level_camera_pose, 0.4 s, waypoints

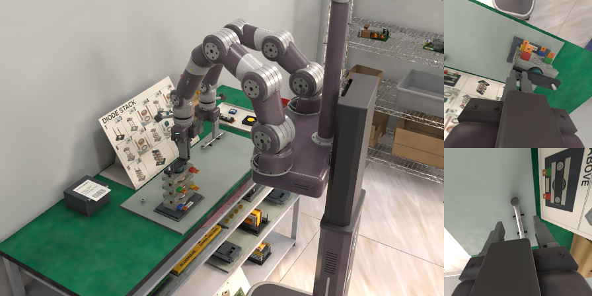R -62 1246 2003, 0 100 0, -83 0 56, 63. L -132 1112 1654, 0 100 -1, -40 -1 -92, 12. Base. Camera 1324, 0 55 83, 100 0 0
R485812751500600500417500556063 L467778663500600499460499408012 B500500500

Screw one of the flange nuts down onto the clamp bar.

R485811751 L467778663500600499456499410023 B501500500
